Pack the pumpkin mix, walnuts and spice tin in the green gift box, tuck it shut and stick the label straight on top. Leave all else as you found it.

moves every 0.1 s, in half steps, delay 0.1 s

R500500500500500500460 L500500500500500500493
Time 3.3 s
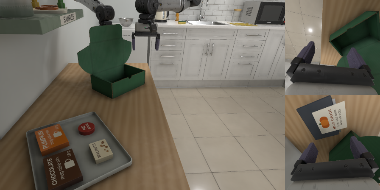C528 R453562506500600500600500508094e397478552 L505550460500600500400500492094e561494519

R504500505500498500460 L505500515
R513498514500492500460 L512498536
R525496528500486500462 L522496571
R535494539500480500500 L530494603
R544494551500474500500 L535494624
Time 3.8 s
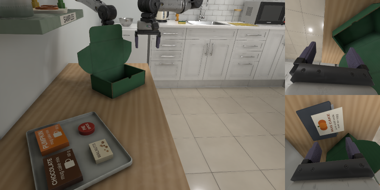C528 R458562511500600500599500517061e398479553 L509549474500600500400500492087e568498530

R553492562500468500500 L539492634
R558490566500466500500 L540492635e566506604
R559490566500464500500 L539492634e566498600
R559490564500464500500 L539492634e563490599
R559490566500464500500 L539492634e562480602
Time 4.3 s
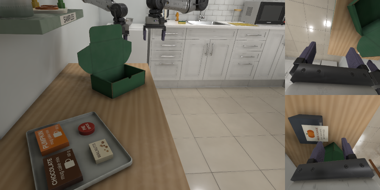C528 R472559528500600500588500547050e403482558 L519546509500600500400500492087e584499558

R558490568500464500500 L539492634e562472597
R558492568500462500500 L539492634e563466594
R558492566502462499500 L539492634e562460591
R559490566502464499500 L539492634e560452587
R557490565500466500500 L538492632e559446579
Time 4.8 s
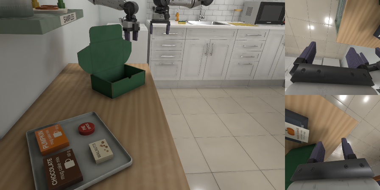C528 R488557545500600500568500574050e411486562 L529544544500600500400500492087e601489583

R557490565500466500500 L538492632e558442573
R552492558500468500500 L539492629e553440566
R545494548500474500500 L537492624e548440560
R533494536500482500500 L529492601e537450545
R522496525500488500500 L521494572e525464528
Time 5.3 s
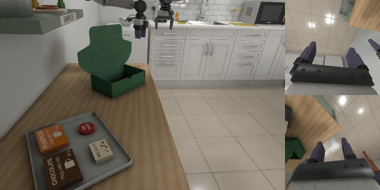C528 R500554560500600500547500588050e421490566 L538542577500600500400500492087e614474600

R510498513500492500500 L511498539
L505500515
R500500500
hold
hold
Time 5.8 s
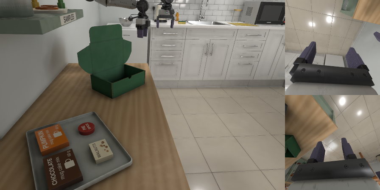C528 R502554561500600500544500590050e422490566 L540542582500600500400500492087e616471601

B500500498
B501500494
B503500488
B505500482
B507500476
B509500470
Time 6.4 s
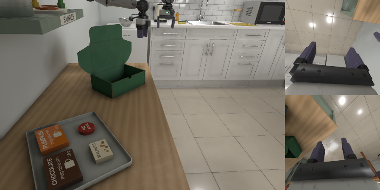C528 R502554560500600500548500588050e423490569 L541542579500600500400500497087e618471594

B510501464
B512501459
B514501453
B516502448
B518504443
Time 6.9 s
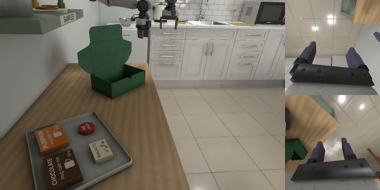C528 R504554555500600500561500579050e427490576 L545542567500600500401500513087e624471571

B520505439
B522505434
B524507430
B526510427
B527512424
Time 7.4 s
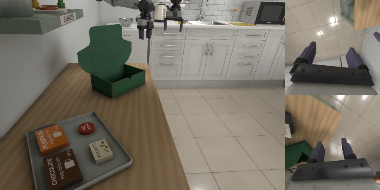C528 R507554545500600500579500562050e438490584 L551542547500600500407500537087e627471531

B528514421
B529516418
B529519416
B529521414
B528524413
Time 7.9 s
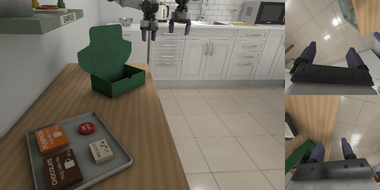C528 R513554529500600500594500535050e458490587 L555542518500600500422500563087e623471480

B527526412
B526528412
B524529412
B521531412
B519531413
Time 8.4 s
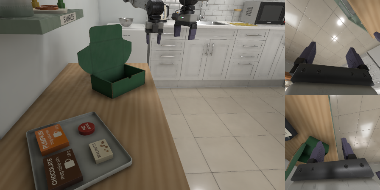C528 R518554510500600500600500503050e485490582 L554542486500600500447500585087e607471428

B517531415
B514532416
B511531418
B509530421
B507528424
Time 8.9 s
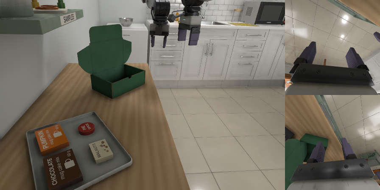C528 R524554491500600500596500473050e514490570 L551542457500600500475500597087e583471386

B505526428
B503525431
B501523435
B500520439
B500518444
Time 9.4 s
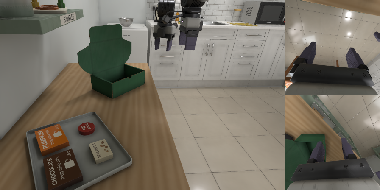C528 R528554477500600500587500450050e538490556 L546542437500600500500500600087e560471360

B499516449
B498514454
B498512459
B498510465
B498508471
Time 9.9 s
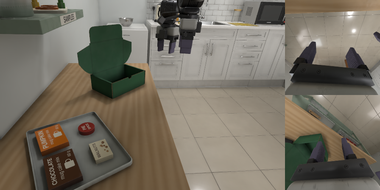C528 R530554468500600500577500436050e553490545 L541542426500600500516500599087e542471348

B499506476
B499504482
B499502489
B500501495
hold
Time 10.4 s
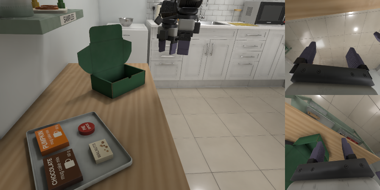C528 R531554466500600500573500432050e559490541 L540542423500600500522500598087e536471345

hold
hold
hold
hold
R477504493 L484506488500486500500
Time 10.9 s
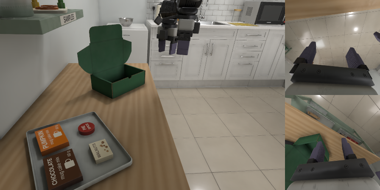C528 R531554466500600500573500432050e558490541 L539542423500600500522500598087e536471345

R450508485500498500500 L465516474500472500500
R416512473 L439526455500452500500
R400514467500496500500 L426532445500436500500
R390516463500496500500 L421534439500426500500e482478469
R390518463500496500500 L419534440500424500500e484482474
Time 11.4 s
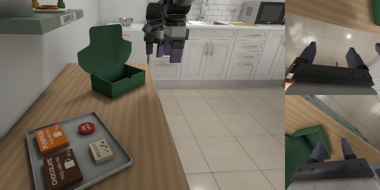C528 R510558459500600500575500434050e545496531 L524548412500600500475500597087e533467338

R393530466 L422532442500422500500e491484480
R404538470500498500500 L426532447500422500500e497488488
R428538479 L428532446500422500500e501492493
R452532486 L428530446500422500500e504496498
R480520494 L432530449500422500500e506500504
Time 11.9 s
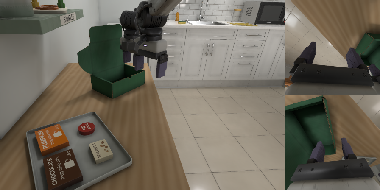C528 R488566452500600500576500435050e529500520 L504557397501600500417500556087e532464335

L429530448498422501500e507506510
L426532447498424501500e504514514
L426532445500424500500e501520517
L421534441500424500500e496524521
L418538438498426501500e490530526
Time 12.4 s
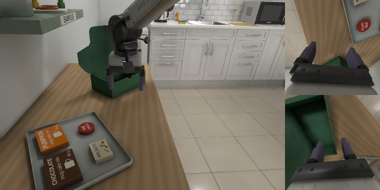C528 R487567452500600500576500435050e528500519 L485565382501600500401501489087e532468339

L414544438498434501500e475536527
L414548438500448500500e460538522
L417552440501464502500e447538519
L426552445499480503500e439534516
L445544459498492501500
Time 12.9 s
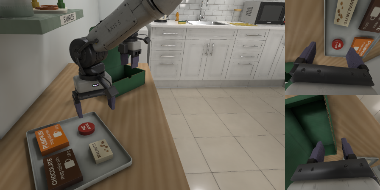C528 R487567452500600500576500435050e528500519 L463578366500600500414500448087e521478345

L464530472
L484514488500500500500
L496504495
hold
L500500500
R500504500
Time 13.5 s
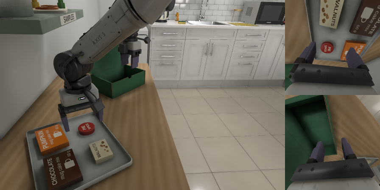C528 R487567452500600500576500435050e528500519 L458583362500600500415500448087e515480346

R500520500
R500540500500500500496
R500554500
R500560500
R500558500
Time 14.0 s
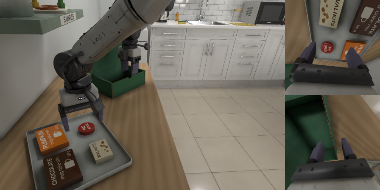C528 R488578452500600500576500435046e526500516 L458583363500600500415500448087e515480346

R500554500500500500496
R498546501
R498536501500500500496
R500520500
R502508499500500500496
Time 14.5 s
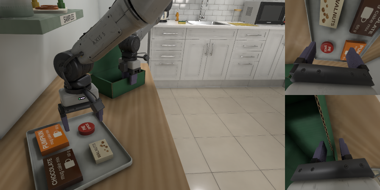C528 R487589452500600500576500435038e524500511 L458583363500600500415500448087e515480346

hold
R500500500500500500496
hold
R500500500500500500496
hold
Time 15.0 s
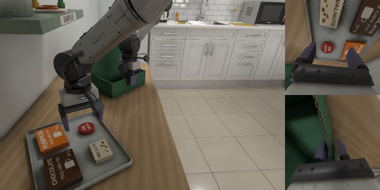C528 R487589452500600500576500435026e523500511 L458583363500600500415500448087e515480346

R500500500500500500496
hold
R500500500500500500496
hold
R500500500500500500496
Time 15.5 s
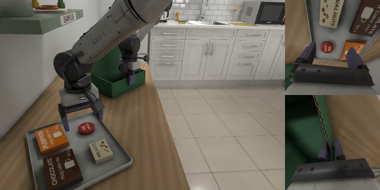C528 R487589452500600500576500435018e523500511 L458583363500600500415500448087e515480346

hold
R500500500500500500496
hold
R500500500500500500497
hold
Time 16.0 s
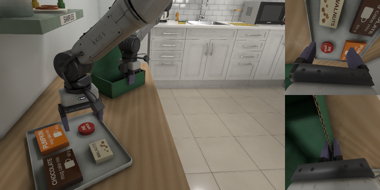C528 R487589452500600500576500435004e523500511 L458583363500600500415500448087e515480346

R500500500500500500497
hold
hold
R500500500500500500505
hold
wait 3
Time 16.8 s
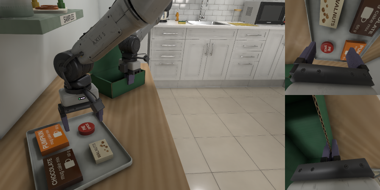C528 R487589452500600500576500435003e523500511 L458583363500600500415500448087e515480346

hold
hold
R514494502500488500500
R527490506500474500500
R541492508500460500500
R544494511500452500500e504500538
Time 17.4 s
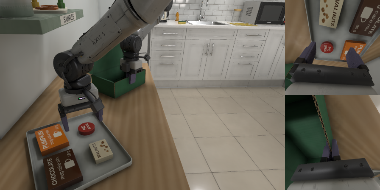C528 R491588452500600500584500445003e525500515 L458583363500600500415500448087e515480346

R547496512500448500500e500500539
R547498517500446500500
R544502516500446500500
R537506514500448500500
R527508512500458500500
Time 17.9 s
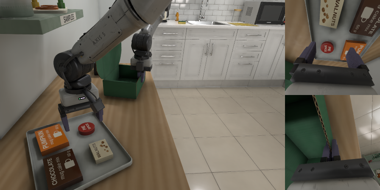C528 R503587456500600500600500491003e525500524 L458583363500600500415500448087e515480346

R519508509500472500537
R510506507500486500500
hold
R500500500
hold
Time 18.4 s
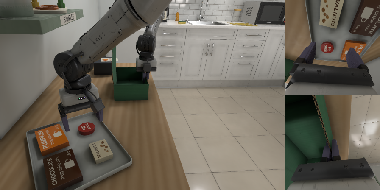C528 R507589458500600500600500509006e524500525 L458583363500600500415500448087e515480346

hold
hold
hold
hold
hold
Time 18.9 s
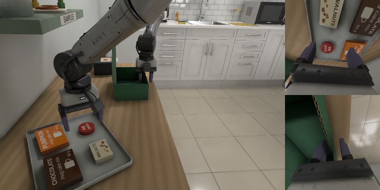C528 R507589458500600500600500509040e524500525 L458583363500600500415500448087e515480346

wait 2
R500476500 L482504499500498500500
R499450503501498502510 L462506499500496500500
R498424514504490509500 L439510501500494500500
R498414529506480519500 L425512498500494500500
R497426554513464534500 L417514499500494500500
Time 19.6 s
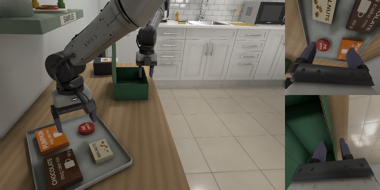C528 R507577459496600501599504514049e526498534 L449584362500600500417500445087e507484349

R496448576518448547500e493480579 L421514500500494500500
R498464584522438554500e490476581 L439512501500494500500
R497472582520438557500e493472578 L458508499
R498474580520438557500e494470575 L479502498
R496474576520438557500e492468571
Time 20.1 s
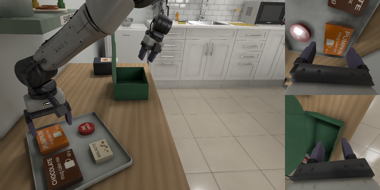C528 R506565479452587503571537560050e524492554 L433587362500600500419500441087e494488355

R490474572520436557500e485466566
R483476566520438557500e478466560
R466482557520438557500e468470547
R453486542520438557500e471474539
R442490532520438557500e472476532 L500500500
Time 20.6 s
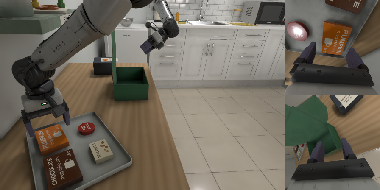C528 R500559496419554478504542591050e518484569 L433587362500600500419500441087e495488355

R437494526520438557500e472480525
R434496525520438557500e464482518
R437496521520440555500e460484513
R449496518516448546500e466486508
R463498514513462534500
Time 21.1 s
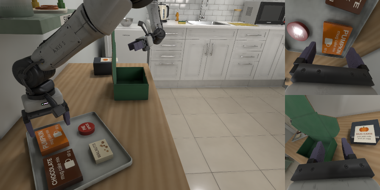C528 R484558502423520439440511579050e509479573 L433587362500600500419500441087e495488355

R480500509506480519500
hold
R501500497500498500500
hold
hold
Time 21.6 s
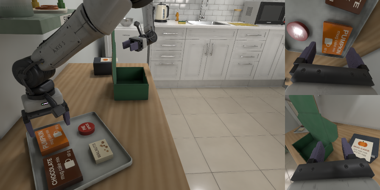C528 R480558504431514429429500570050e506478573 L433587362500600500419500441087e495488355

L499514492
L496528486
L496536491
L498536495
L501534497
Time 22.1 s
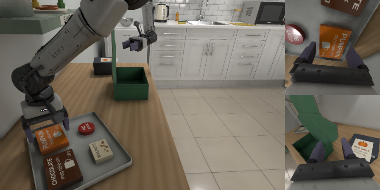C528 R480558504430514430429500570050e506478573 L432593360500600500419500441087e490489359

L500528500
L500516500
L500506500
hold
L502500499500500500485
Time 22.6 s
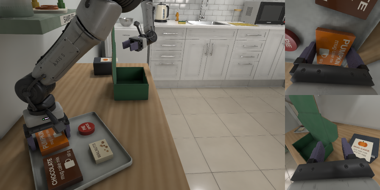C528 R480558504430514430429500570050e506478573 L432598360500600500419500441087e487491362

hold
hold
L500500500
hold
L500500500500500500495
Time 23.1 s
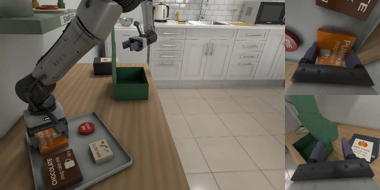C528 R480558504430514430429500570050e506478573 L433598360500600500419500441074e487490362

hold
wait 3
L500478500
L503454503500504500500e533484457
R502500499 L523444507500520500500
L546448519500540500500
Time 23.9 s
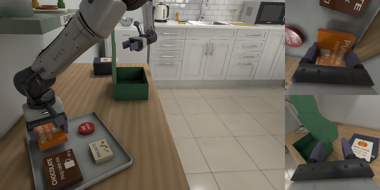C528 R480558504430514429429500570050e506478573 L434590360500600500416500446074e493488355

L570466535500560500500
L584484542500574500500
L589494544500580500500
L590494546502582499500e528472464
L589492548502580499500e520472467
